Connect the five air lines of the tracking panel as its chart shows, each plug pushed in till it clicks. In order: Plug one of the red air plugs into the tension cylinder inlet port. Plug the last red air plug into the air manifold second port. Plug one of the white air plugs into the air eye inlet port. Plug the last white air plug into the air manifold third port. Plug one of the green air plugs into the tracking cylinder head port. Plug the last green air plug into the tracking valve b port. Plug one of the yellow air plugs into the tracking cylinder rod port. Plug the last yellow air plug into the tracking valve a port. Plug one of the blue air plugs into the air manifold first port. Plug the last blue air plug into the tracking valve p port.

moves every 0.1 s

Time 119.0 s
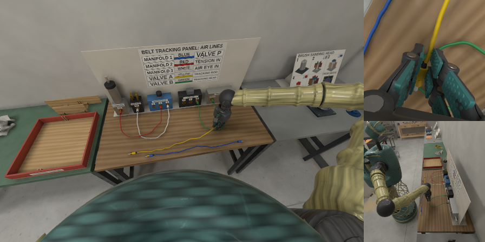C553 R554673375500600500442500581013e652569323 E497553

R529499538500475500500
R529499538501475499500
R528499538501474499500e501499499
R528499539501474499500e499502501
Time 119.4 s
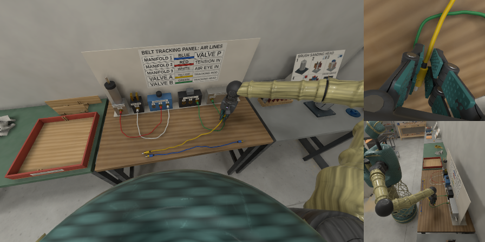C553 R565673389500600500418500558013e652567322 E497553

R528499538500475499500e497501504
R528498538500475500500e495500506
R528499538501475500500e495501506
R528500538501475499500e494503507
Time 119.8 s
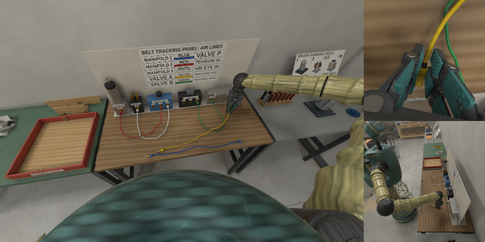C553 R579673408499600499402499518013e651568324 E497553

R525503538501477499500e491502510
R521509536501480499500e488507514
R514513529501485499500
R507513521501490500500
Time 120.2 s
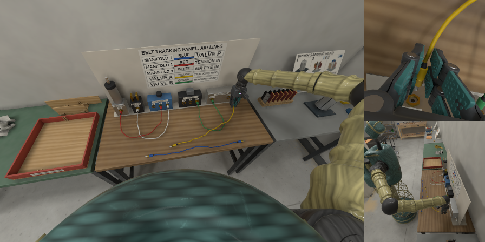C553 R588677423500600499401500489013e646571330 E497553

R502509510
hold
R499499499
hold
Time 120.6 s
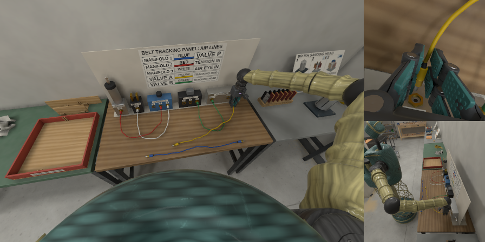C553 R589679426499600500401499485013e644572331 E497553

hold
hold
hold
hold
hold
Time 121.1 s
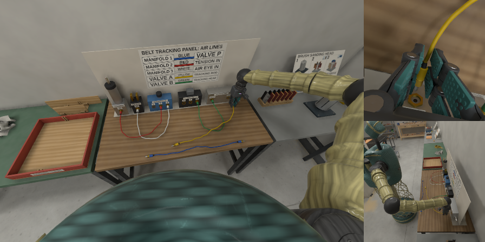C553 R589679426499600500401499485013e644572331 E497553

hold
hold
hold
hold
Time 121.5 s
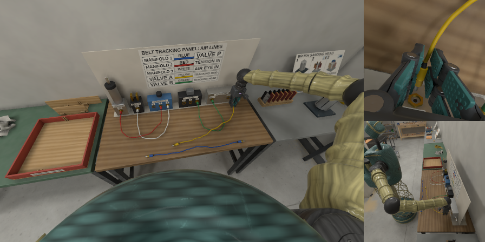C553 R589679426499600500401499485013e644572331 E497553

R498499502
R497499504
R497499505
R497499505
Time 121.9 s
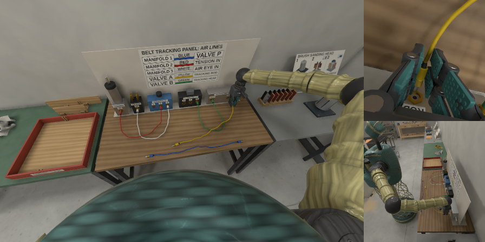C553 R588679428499600500401499485013e643572332 E497553

R497498505
R497498505
R497499505
R497500505
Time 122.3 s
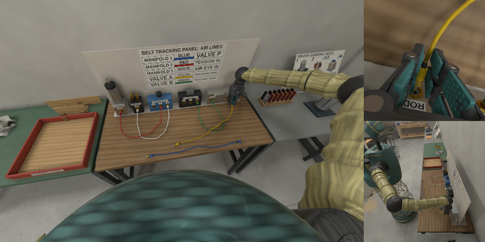C553 R587679430499600500401499485013e641572334 E497553

R498499505
R499499505
R499499505
R499500505e497503504
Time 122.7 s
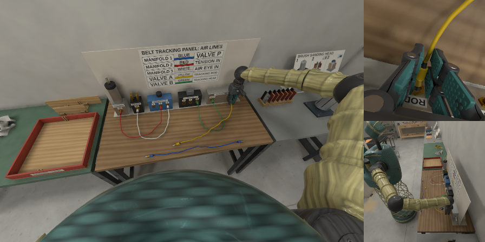C553 R587679433499600500401499485014e640572336 E497553

R499499506e497503504
R499499506e496502504
R498499507e495501505
R498499508e496501505
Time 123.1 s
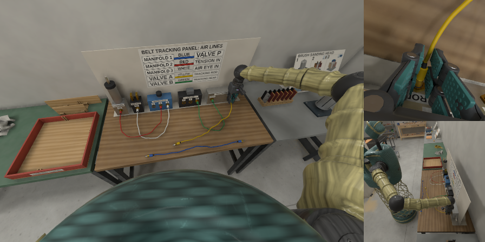C553 R586678434499600499401499485013e638572337 E497553

R498499509
R499499509
R499499507
hold
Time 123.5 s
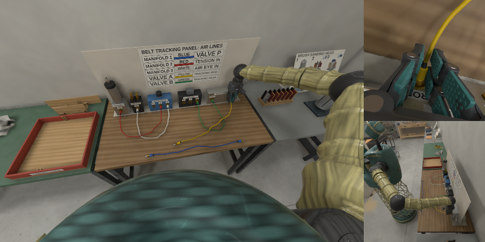C553 R586678436500600499401499485013e637572339 E497553

hold
hold
hold
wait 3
R499499502
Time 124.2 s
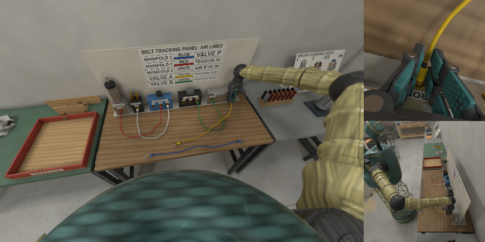C553 R586678436500600499401499485013e637572339 E497553

R500499499
R500499498
hold
hold
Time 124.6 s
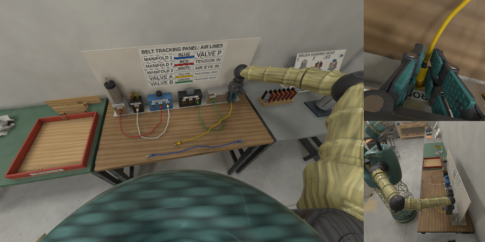C553 R587678435499600500401499485013e638572337 E497553

R500498498
hold
R500498498500500499517
R500498499
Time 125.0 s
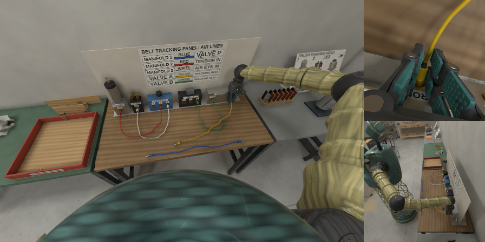C553 R587678435500600500401500485017e638572337 E497553

hold
R499499501
R499498499500499500500
R500490491500496500500
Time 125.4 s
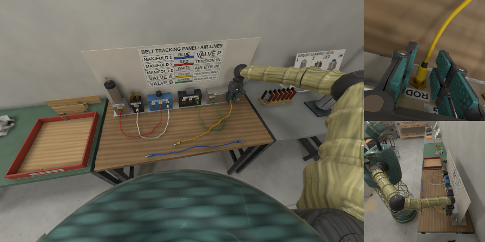C553 R587677435500600500401500485031e638571337 E497553

R500482480500493500500e517493484
R490480470500487500500e518493483
R478485464500482500505
R466492463499479500500
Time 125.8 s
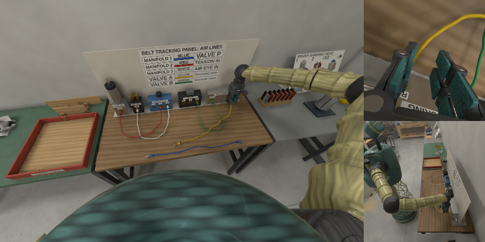C553 R584672426500600500405500470031e644569331 E497553

R458499465499477500506e501497499
R455501466499477500500e497501503
R456502465499477500505
R456502465499477500500
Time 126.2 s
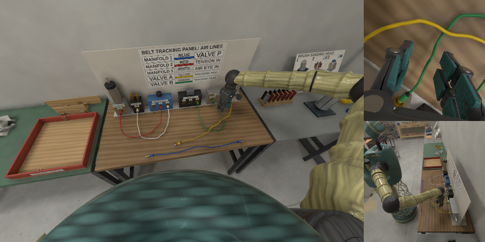C553 R567670410500600500420500440043e644567331 E497553

R455501466500478500505e492498508
R455502466499478500500e490501510
R456502466499478500505e486500513
R457501466499478500500e485498514
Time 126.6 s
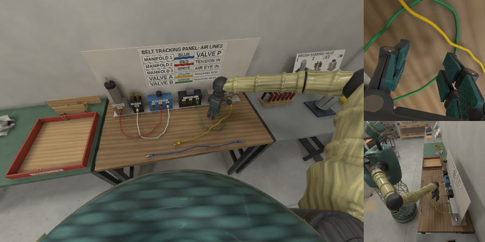C553 R545671393501600500448500415055e639566336 E497553

R457501466499478500505e483501515
R456501466500477501500
R456503466500477501506
R456501467499478500500e474501520
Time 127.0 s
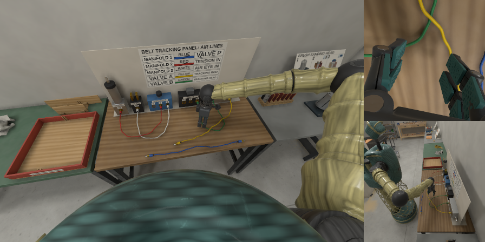C553 R527671379500600501480501402066e631565343 E497553

R456501466499478500506e473503520
R457503466500478500500e469501521
R457505466500479500500e465503522
R459510468499480500500e465507521
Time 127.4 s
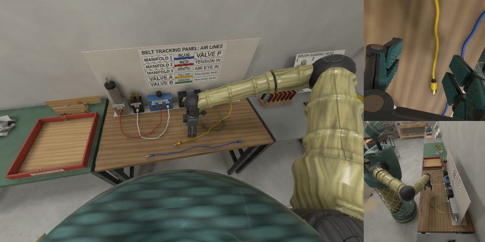C553 R511673366501600500509500400072e617567353 E497553

R462514470499483501500e464509519
R471514477500487501500e471512514
R480511484500491500500
R490507491
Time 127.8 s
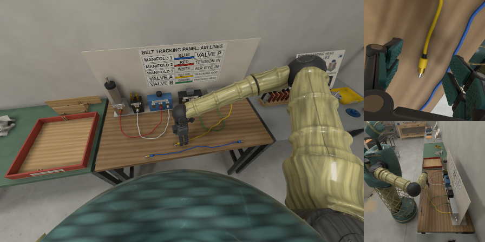C553 R496678354501600500532500405072e604571359 E497553

R496502497500499501500
hold
hold
R502511501500498500460
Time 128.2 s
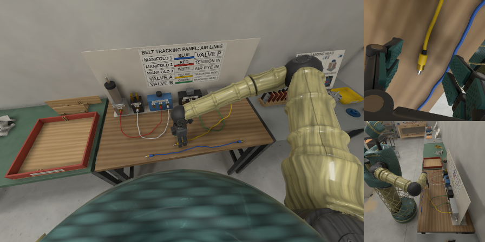C553 R494680353500600500534500406072e603571360 E497553

R503522502500496500460
R502525501500496500460e497515501
R501521500500498500476e499517500
R500513499e500511500
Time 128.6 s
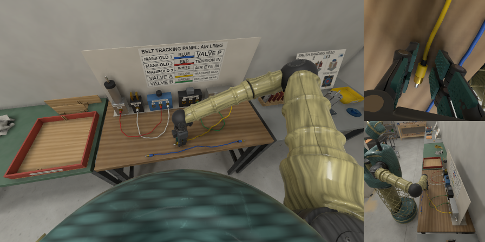C553 R495688353500600500538500408025e602576360 E497553

Re500503500
R499503500
R499503500500500500476
hold
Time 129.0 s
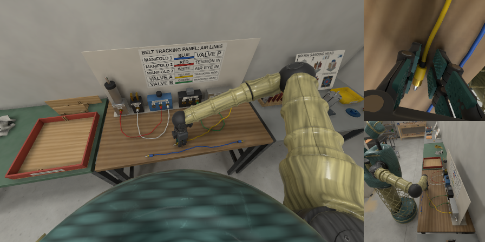C553 R495690354500600499538499408022e602578360 E497553

hold
R500502501
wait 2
R500491507501507500500
R501480514501514500500
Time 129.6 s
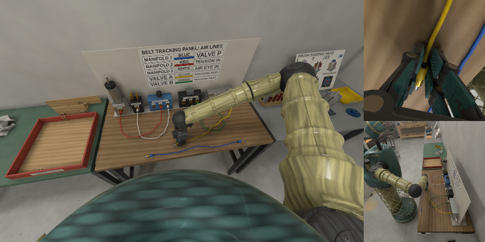C553 R496689354500600500535500406014e603577360 E497553

R502470519500520500500e511485496
R503467523500524500500e512486495
R504472526500526500500
R504481528500526500500
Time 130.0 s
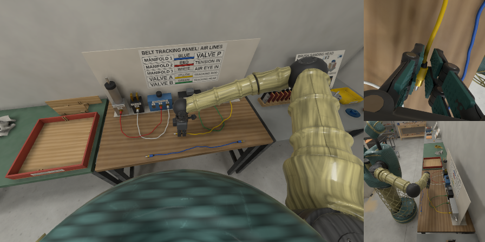C553 R497677364500600500501500400014e607571358 E497553

R503490528500526500500e504498498
R503494529500527500500e503504499
R504497529500527500500e501503499
R504498530501526500500e500501500
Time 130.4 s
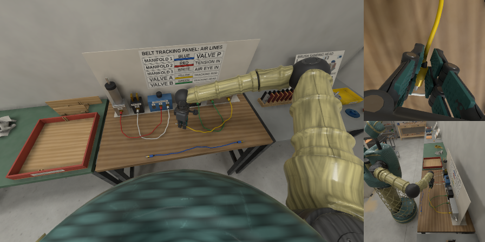C553 R498674377500600500462500408014e608572357 E497553

R503500529500526500500e499505501
R503498529500526500500e500504501
R503499530501526500500
R504500529501527500500
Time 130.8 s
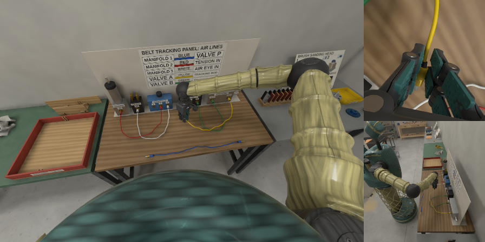C553 R500673390500600500429500430014e607572358 E497553

R504499530501527500500e497501502
R504500529500526500500e498504501
R505504530500526500500e495508502
R506508532501525500500
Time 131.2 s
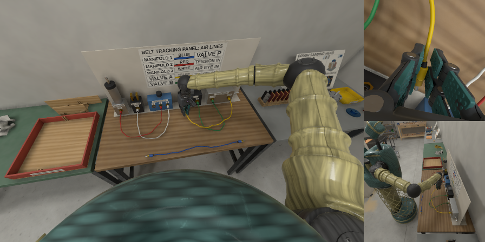C553 R502673403500600499407500463014e605574359 E497553

R506513528501519500500
R505515521501513500500
R503508512501507500500
R501502504
